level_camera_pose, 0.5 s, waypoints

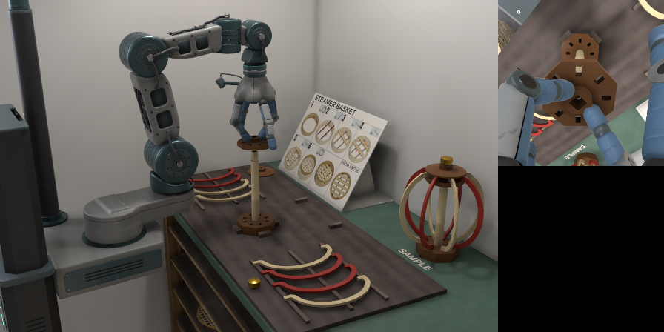R 9 468 1513, 0 100 0, 91 0 42, 22, tips 0 -23 157, 99 0 156, 0 17 157, -99 0 156. Base. Camera 753, -1 35 94, 100 2 0
R502617628500600500591500542022t500500500i500500500m500500500r500500500 B500500500

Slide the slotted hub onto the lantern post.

R502621628500600500591500542008t500509496m500486493
